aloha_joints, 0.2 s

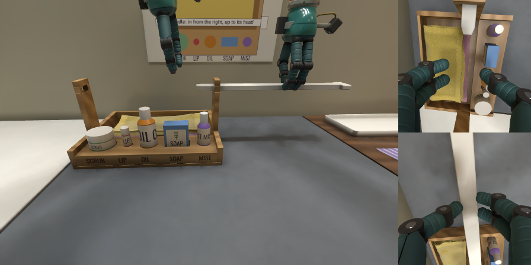R joints 117 63 -105 73 112 -75 -142, 600 -290 921, 0 0 -100, -99 16 0, 16, tips 0 -11 143, 12 22 146, -12 24 145. L joints 112 27 -70 54 -88 87 -134, 619 -20 965, 8 -13 -99, -99 9 -9, 40, tips 0 29 146, 12 -28 147, -12 -28 147. Torso joints 431. Base. Head -9 26. Camera 194 -14 998, 89 -14 -43, -15 -99 0
[1.956, 0.467, -1.223, 0.938, -1.541, 1.522, -2.346, 0.31, 0.000, 0.029, 0.146, 0.012, -0.028, 0.147, -0.012, -0.028, 0.147, 2.041, 1.101, -1.826, 1.272, 1.957, -1.306, -2.474, 0.13, 0.000, -0.011, 0.143, 0.012, 0.022, 0.146, -0.012, 0.024, 0.145, 0.431, 0.000, 0.000, 0.000, -0.151, 0.450]

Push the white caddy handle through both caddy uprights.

[1.953, 0.467, -1.224, 0.939, -1.543, 1.519, -2.345, 0.32, 0.000, 0.029, 0.146, 0.012, -0.028, 0.147, -0.012, -0.028, 0.147, 2.057, 1.030, -1.823, 1.262, 1.964, -1.304, -2.408, 0.01, 0.000, 0.005, 0.135, 0.012, 0.002, 0.139, -0.012, 0.013, 0.142, 0.431, 0.000, 0.000, 0.000, -0.148, 0.450]
